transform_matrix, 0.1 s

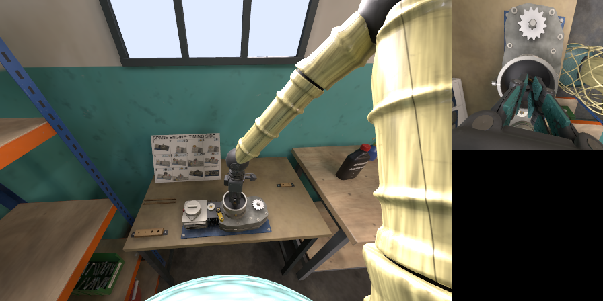R 549 -78 978, 0 1 -100, -98 21 0, 13. Camera 136 -7 1575, 79 -6 -61, -7 -100 0
matrix: -0.210 -0.978 -0.001 0.549 -0.978 0.210 0.008 -0.078 -0.007 0.002 -1.000 0.978; gripper: 0.013

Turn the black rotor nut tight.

matrix: -0.638 -0.770 -0.002 0.549 -0.770 0.638 0.005 -0.076 -0.003 0.005 -1.000 0.976; gripper: 0.000
